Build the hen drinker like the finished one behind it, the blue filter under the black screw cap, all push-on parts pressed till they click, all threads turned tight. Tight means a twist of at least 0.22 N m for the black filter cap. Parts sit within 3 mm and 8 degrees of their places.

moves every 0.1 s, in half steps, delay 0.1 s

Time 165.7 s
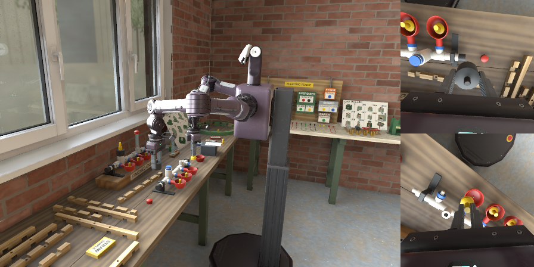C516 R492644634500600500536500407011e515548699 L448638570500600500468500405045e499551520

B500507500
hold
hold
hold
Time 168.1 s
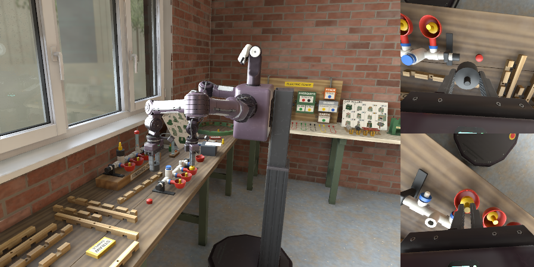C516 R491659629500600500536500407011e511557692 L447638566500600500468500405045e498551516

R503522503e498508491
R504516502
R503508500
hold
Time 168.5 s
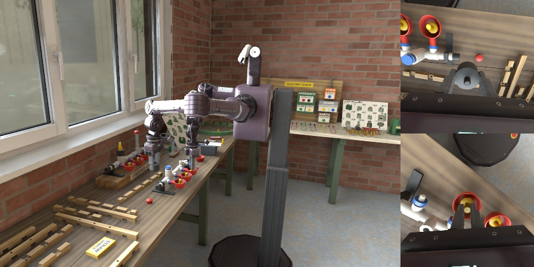C516 R491664629500600500536500407011e511559691 L447637566500600500468500405045e498551516

hold
hold
hold
hold
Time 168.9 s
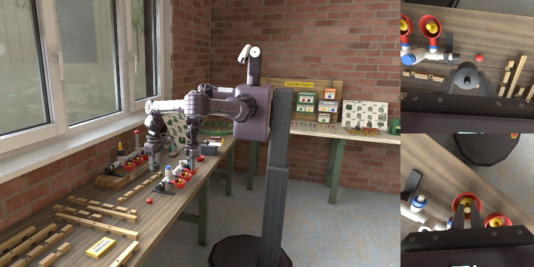C516 R491665629500600500536500407011e511559691 L447638566500600500468500405045e498551516

hold
R503500503500500500510
hold
hold
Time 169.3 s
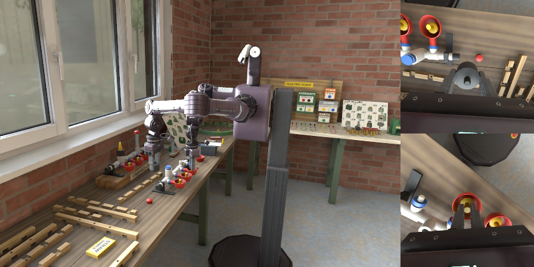C516 R491665629500600500536500407011e511559691 L447638566500600500468500405045e498551516

R503498500
L504498502
R501480507500494500500 L510502525
R498454520500486500535 L520508556
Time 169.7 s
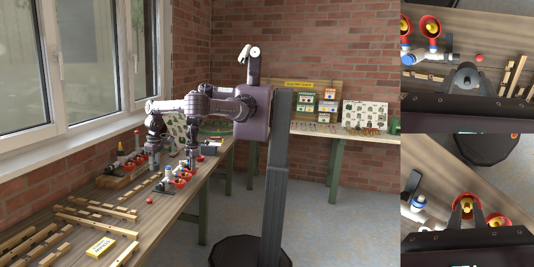C516 R491665629500600500536500407021e511559691 L447638566500600500468500405045e498551516

R492438546500470500500 L530514587
R482432575498450501500 L537520610e452490558
R478450599500436500500 L539522616e448490572
R476480611500432500500 L540520610
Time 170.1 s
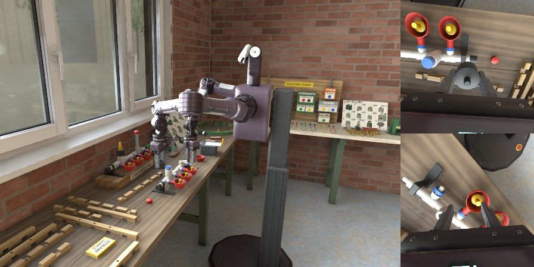C516 R488652639500600500557500418056e515549700 L452641583500600500468500405045e491550525

R476508606500436500500e528476547 L530516587
R477528592500444500500 L522510557
R484530568500456500500 L512504529
R490524545501470502500
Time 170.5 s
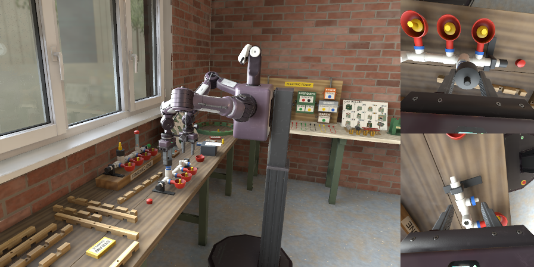C516 R483653662500600499589500454056e521543712 L459645603500600500468500405045e483550538

R496514524501484502500
hold
hold
L503498500
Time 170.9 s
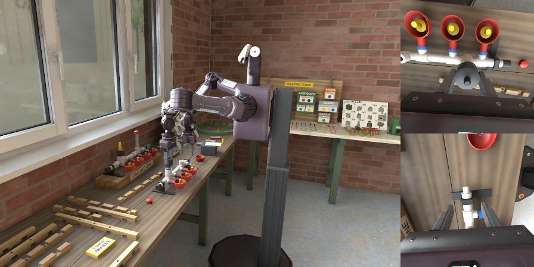C516 R482657668500600500594500467056e523544714 L459645604500600500468500405045e482550539

R503500500
hold
R503500500
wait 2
R502516499500498500500 L503512500500484500500
R502534499 L501524502500468500500
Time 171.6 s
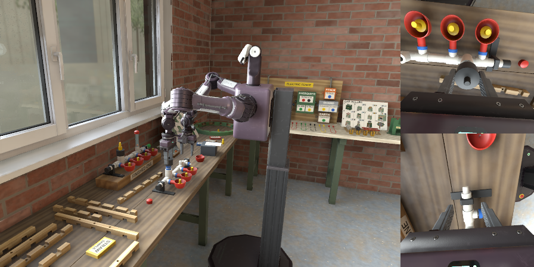C516 R482657668500600500594500467056e522544714 L459645604500600500468500405045e482550539

R502540499 L501526502500468500500
R500538500 L501522502500474500500
R501532502 L501518502500486500500
R503526500500500500460 L503516500500496500500
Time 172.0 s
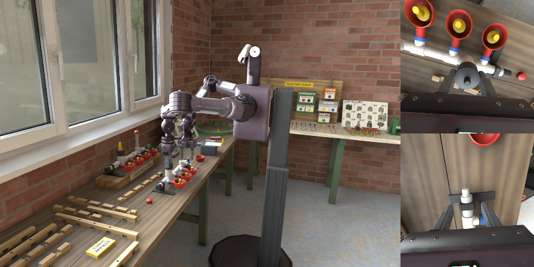C516 R481665668500600500595500468056e520549713 L459651604500600500490500401045e481554539

R503514500500500500460
R503502500500500500460 L503500500
R501498502
R501498502501500502460
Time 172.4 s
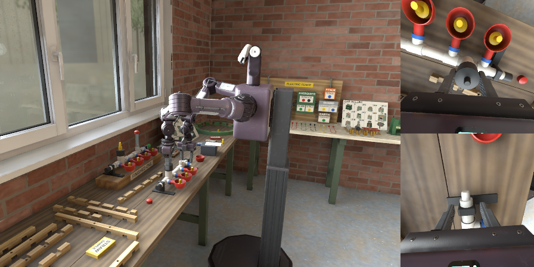C516 R481669668500600500595500468038e519552712 L459653604500600500491500400045e481555540

R503498500501500502466
hold
hold
hold
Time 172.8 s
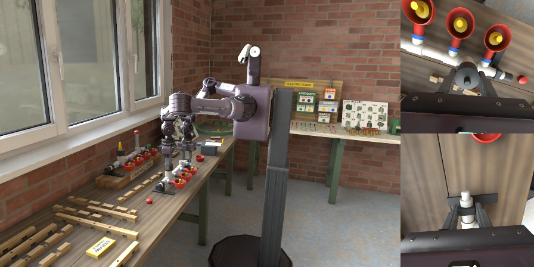C516 R481669668500600500595500468034e519552712 L459653604500600500491500400045e481555540

hold
hold
L503502500500546500500e496492514
L503506500500592500500
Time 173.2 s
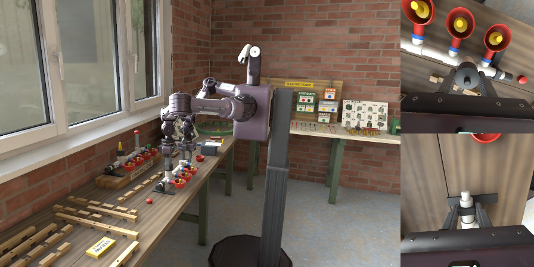C516 R481669668500600500595500468034e519552712 L459653604500600500491500400045e481555540

L503504500498606501500e496482517
L503502500500608500500
L502502499500610500500
L502502499498610501500e497484515
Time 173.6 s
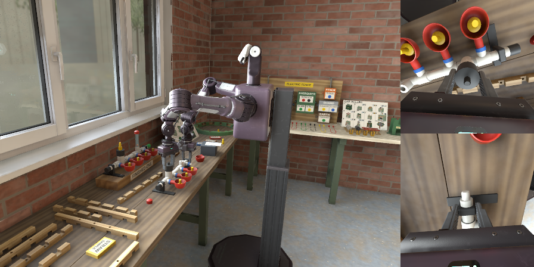C516 R481669668500600500595500468034e519552712 L459654604500600500425500434045e481551541

L502502499498608501500
L502502499500608500500e498498507
R501498502500500500500 L502502499500610500500
L502502499498610501500e497506503
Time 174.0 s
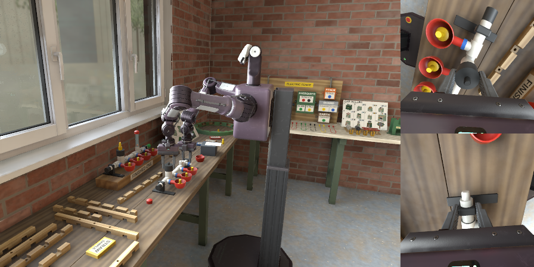C516 R481669668500600500595500468034e519552712 L460654604500600500401500512045e481548543

L502502499500608500500
L500502500500608500500e498502501
L500502500501610502500
L500502500501608502500
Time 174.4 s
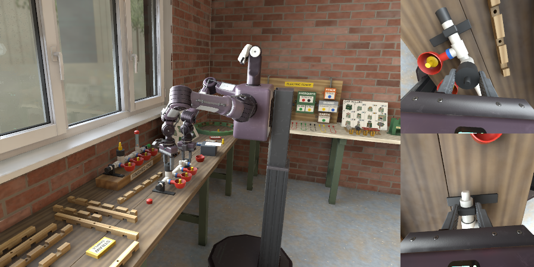C516 R481669668500600500595500468034e519552712 L460654604500600500442500582045e481548543

L500502500501608502500e498506501
L500502500501604502500
L500502500501578502500
L500502500500550500500
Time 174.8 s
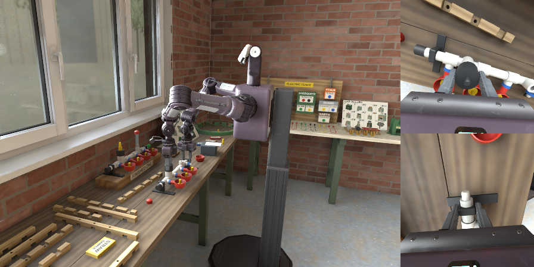C516 R481669668500600500595500468034e519552712 L460654604500600500528500596045e481547544

L500502500500538500500e497510500
L500502500501536502500e498518494
L500502500501536502500
L500502500500540500500
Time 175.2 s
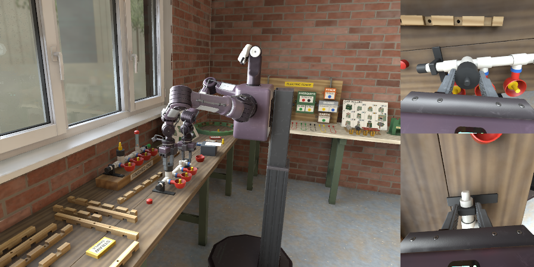C516 R481669668500600500595500468034e519552712 L460654604500600500553500585045e481548543

L501502502500566500500
L501502502500594500500e498504501
L501502502500606500500
L501502502500608500500e497510500
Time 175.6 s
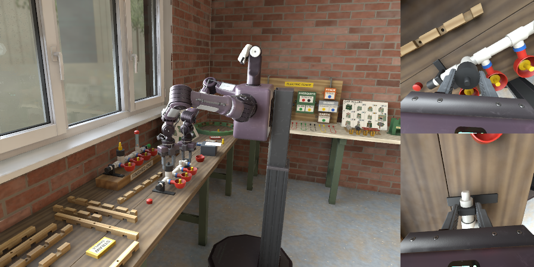C516 R481669668500600500595500468034e519552712 L459654604500600500587500549045e481548543

L501502502500608500500
L501502502500608500500
L501502502500610500500e498502504
L503502500500608500500
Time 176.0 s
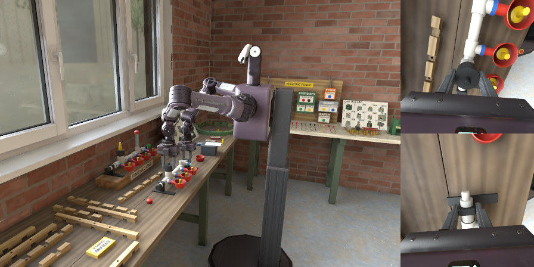C516 R481669668500600500595500468034e519552712 L459654604500600500595500468045e481547543

L503502500500596500500
L503502500500580500500
L503502500500546500500
hold
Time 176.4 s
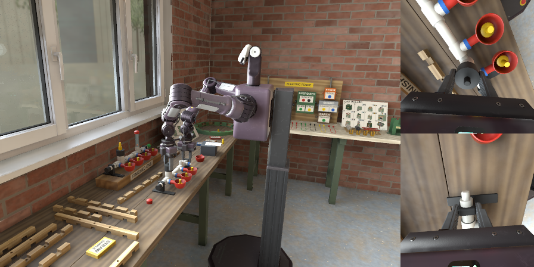C516 R481669668500600500595500468034e519552712 L459654604500600500549500413045e481546544

L503502500500502500500
hold
L503498500
hold
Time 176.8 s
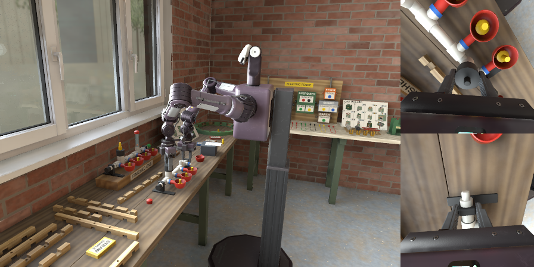C516 R481669668500600500595500468034e519552712 L459654604500600500543500410045e481546544

hold
hold
L503498500500500500512
hold
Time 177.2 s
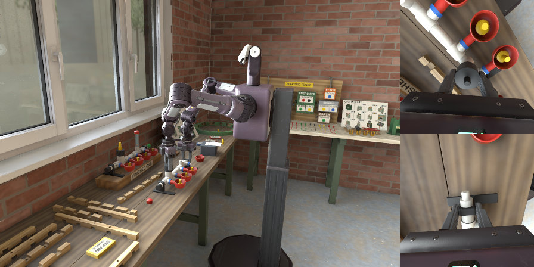C516 R481669668500600500595500468034e519552712 L459654604500600500543500410045e481546544

hold
hold
hold
hold
